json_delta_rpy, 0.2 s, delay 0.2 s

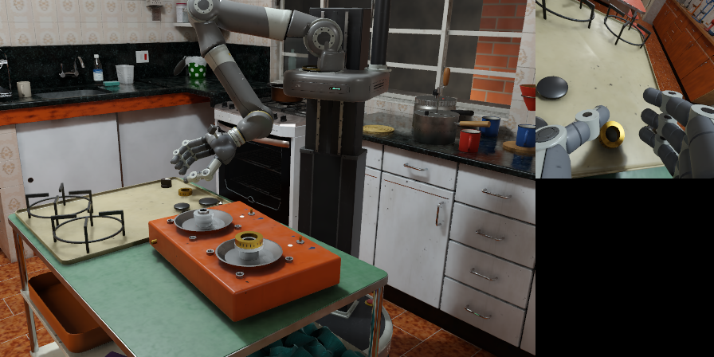R 439 -283 83, 61 -61 -52, -45 -80 40, 42, tips 0 -33 175, 30 32 178, 0 33 178, -30 33 178. Base. Camera 1651 640 545, -84 -44 -31, -47 88 1

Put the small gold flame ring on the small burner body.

{"arm": {"position": {"x": 0.8, "y": -0.1, "z": -21.4}, "grip": 0.30}}
